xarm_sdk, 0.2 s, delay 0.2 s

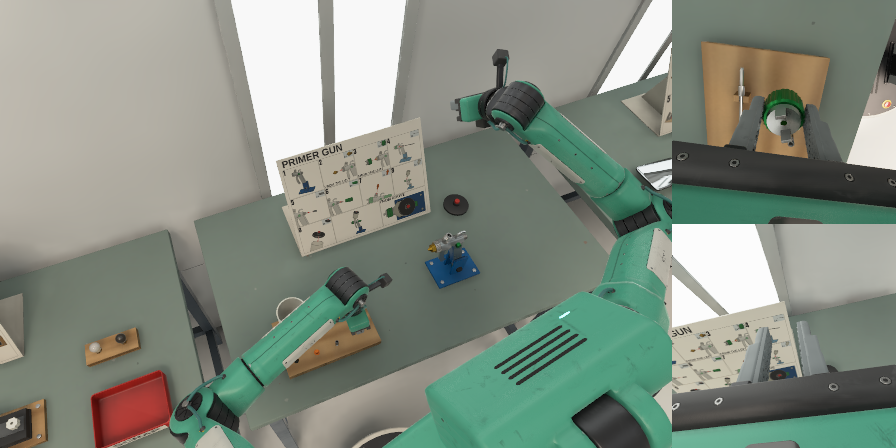R 636 -485 447, 75 -20 -63, -26 -97 0, 26. L 450 -77 85, -3 -13 -99, -97 25 0, 39. Base. Camera 114 189 1180, 46 -29 -84, -55 -84 -1
right.set_servo_cartesian([635.5, -484.7, 446.8, -179.6, -50.8, -15.3])
right.set_gripper_position(203)
left.set_servo_cartesian([449.7, -77.4, 85.2, -179.9, -7.5, -104.6])
left.set_gripper_position(302)
base.move(0.0, 0.0, 0.0)

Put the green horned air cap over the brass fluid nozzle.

right.set_servo_cartesian([635.4, -484.7, 446.9, -179.6, -50.8, -15.3])
left.set_servo_cartesian([453.2, -107.5, 130.2, -194.0, -21.1, -67.7])
left.set_gripper_position(225)
base.move(0.1, 0.1, 0.0)
